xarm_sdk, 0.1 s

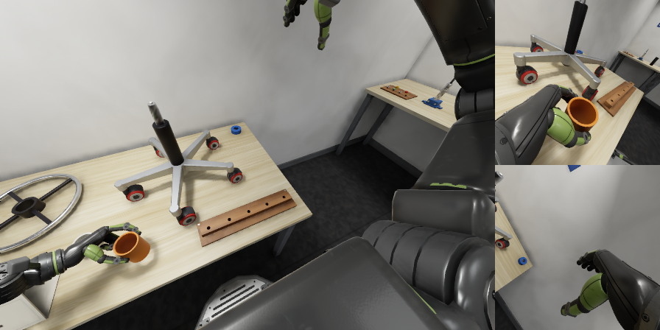R 480 -361 554, 44 -36 -82, 88 33 33, 88, tips 15 -5 124, 21 98 125, 4 98 125, -13 98 121, -27 97 106. L 380 223 97, -35 -73 -58, -90 43 1, 59, tips 15 -9 125, 24 -82 125, 6 -84 125, -10 -41 57, -21 -40 52. Base. Head -25 48. Camera 92 -33 631, 61 -28 -74, -42 -91 0
right.set_servo_cartesian([480.4, -360.9, 553.5, 158.1, 27.8, 99.9])
right.set_gripper_position(779)
right.move_thumb(14.9, -4.8, 124.2)
right.move_index(20.7, 98.3, 125.1)
right.move_middle(3.9, 98.0, 125.2)
right.move_ring(-12.6, 98.4, 121.5)
right.move_little(-27.4, 97.1, 106.0)
left.set_servo_cartesian([380.4, 223.3, 96.5, 179.4, -54.3, -114.9])
left.set_gripper_position(520)
left.move_thumb(15.0, -9.1, 124.5)
left.move_index(23.9, -82.1, 125.4)
left.move_middle(6.2, -83.7, 125.3)
left.move_ring(-9.6, -40.8, 57.3)
left.move_little(-21.3, -40.3, 52.3)
base.move(0.0, 0.0, 0.0)
head.move(-25.0, 48.0)

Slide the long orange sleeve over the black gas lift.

right.set_servo_cartesian([480.6, -361.1, 553.4, 158.1, 27.8, 99.9])
right.set_gripper_position(780)
right.move_index(20.6, 97.6, 125.1)
right.move_middle(4.0, 97.6, 125.2)
right.move_ring(-12.5, 98.1, 121.5)
right.move_little(-27.7, 98.9, 105.7)
left.set_servo_cartesian([401.9, 208.8, 141.9, 178.7, -50.7, -114.4])
left.set_gripper_position(392)
left.move_thumb(17.0, -37.0, 120.3)
left.move_index(22.6, -67.5, 124.1)
left.move_middle(6.4, -70.0, 123.1)
left.move_ring(-10.1, -41.5, 56.5)
left.move_little(-21.4, -41.4, 51.2)
base.move(0.1, 0.0, 0.0)
head.move(-24.9, 47.9)
